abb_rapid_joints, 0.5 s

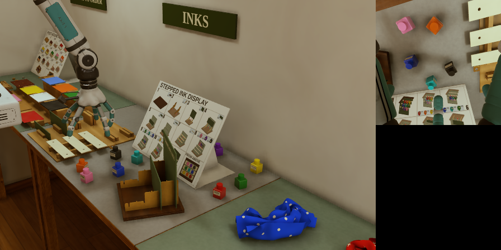R joints 11 15 137 -1 26 -36, 413 -72 1028, 2 -1 -100, 90 43 2, 158, tips 0 -118 127, 110 -36 130, 53 73 146, -33 46 147, -86 -28 146. Torso joints 823. Base. Camera -112 -1412 1617, 53 75 -38, 82 -57 0
MoveAbsJ [11.3,15.3,137.0,-1.1,26.2,-35.6], vmax, fine, tool0;
g_MoveTo 158.1;
Set_thumb [0.0,-118.5,127.2];
Set_index [110.0,-35.5,130.4];
Set_middle [52.9,73.1,146.2];
Set_ring [-33.4,45.6,146.8];
Set_little [-86.0,-27.7,146.1];
Set_torso [822.7];
Set_base [0.0,0.0,0.0];

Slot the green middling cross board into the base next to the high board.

MoveAbsJ [-8.5,16.7,139.5,-1.4,22.3,-19.7], vmax, fine, tool0;
Set_thumb [0.0,-118.4,126.3];
Set_index [111.7,-36.2,128.8];
Set_middle [52.8,73.1,146.3];
Set_ring [-34.0,45.8,146.7];
Set_little [-86.1,-27.7,146.1];
Set_base [0.0,0.1,0.0];
